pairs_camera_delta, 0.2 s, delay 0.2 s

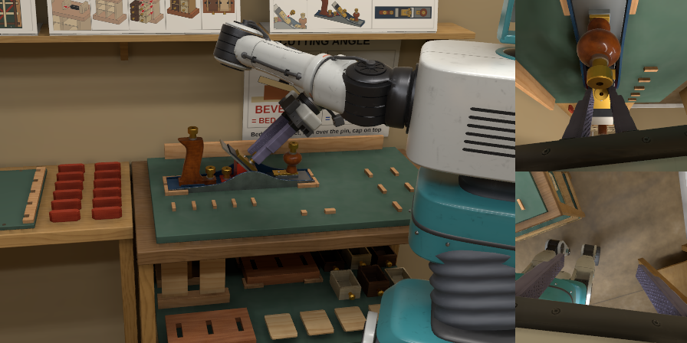R 667 -98 1173, -4 91 42, 96 15 -23, 128. L -3 -41 1482, -72 68 17, 28 50 -82, 27. Base. Camera 682, 4 -91 -42

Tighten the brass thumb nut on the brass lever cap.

R: position x=+0 y=+0 z=+0 | L: position x=+3 y=+3 z=-2 rotation rx=+38.0 ry=-35.4 rz=-8.7 | base forward=+0 left=+0 turn_left=+0.0
